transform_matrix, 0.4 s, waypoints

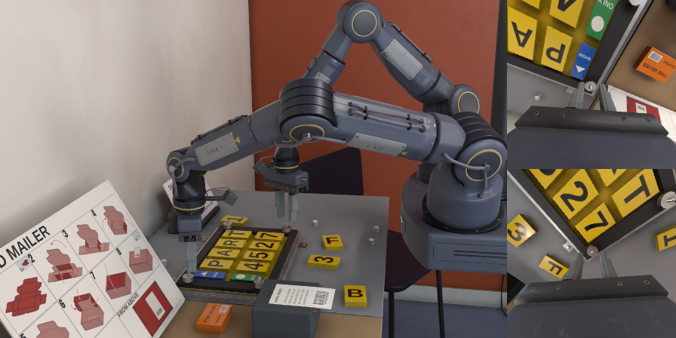R 467 -55 871, 0 0 -100, 85 -53 0, 31. L 620 251 867, 3 1 -100, -33 95 0, 27. Base. Camera 203 1341 1413, 23 -93 -28, -97 -23 -4
right matrix: 0.528 0.850 0.004 0.467 0.850 -0.528 0.003 -0.055 0.005 0.002 -1.000 0.871; gripper: 0.031
left matrix: -0.945 -0.325 0.029 0.620 -0.325 0.946 0.013 0.251 -0.031 0.003 -1.000 0.867; gripper: 0.027
base: 0.000 0.000 0.000

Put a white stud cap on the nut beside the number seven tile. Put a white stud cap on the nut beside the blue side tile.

right matrix: -0.115 0.993 -0.002 0.435 0.993 0.115 0.003 -0.056 0.003 -0.002 -1.000 0.892; gripper: 0.025
left matrix: -0.956 -0.236 0.174 0.668 -0.232 0.972 0.043 0.191 -0.180 0.001 -0.984 0.873; gripper: 0.025
